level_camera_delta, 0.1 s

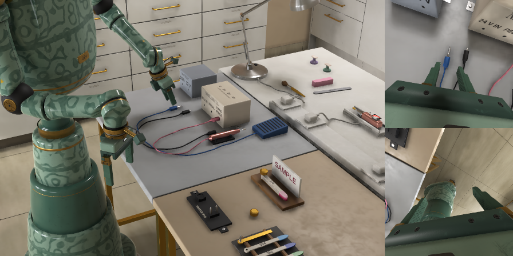R -216 885 1262, 0 100 0, -37 0 -93, 110. L -96 988 1894, 29 94 16, 49 0 -87, 40. Base. Camera 1044, 0 51 86, 100 1 0

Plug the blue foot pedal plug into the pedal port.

R500500500 L494501504500499500500
